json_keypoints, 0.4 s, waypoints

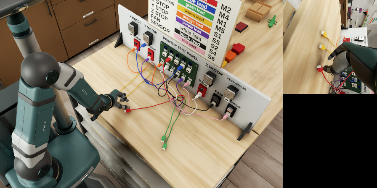R -17 464 27, 40 54 -74, -81 59 -1, 14, tips 14 27 124, 15 68 125, 7 43 74. Base. Camera 557 28 1009, -45 42 -78, 69 73 -1
{"arm": {"points": [-65.1, 399.6, 115.6, -3.4, 454.3, 26.8, -30.5, 474.2, 26.6], "thumb": [13.5, 27.1, 123.7], "index": [14.9, 68.1, 125.1], "middle": [6.6, 43.2, 74.1]}, "base": [0.0, 0.0, 0.000]}

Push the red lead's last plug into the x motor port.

{"arm": {"points": [-67.1, 399.9, 108.8, -5.1, 454.1, 19.7, -33.3, 474.9, 19.6], "thumb": [16.9, 25.7, 123.7], "index": [14.7, 68.3, 125.1], "middle": [6.5, 43.5, 73.3]}}
